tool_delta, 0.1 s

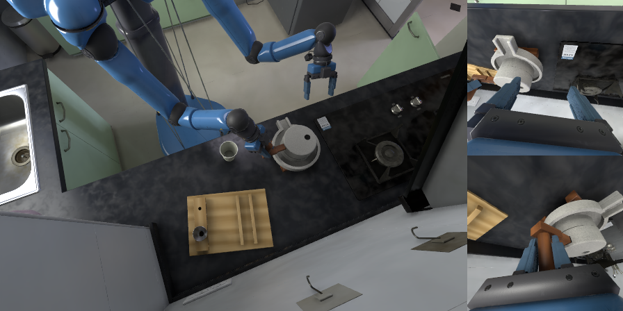R 135 885 322, 55 82 -19, 33 0 95, 29. L 349 844 556, 10 79 -60, 98 2 20, 94. Base. Camera 1036, 0 95 32, 100 0 0

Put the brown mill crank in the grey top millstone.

R493507504500500500488 L500500500 B500500500
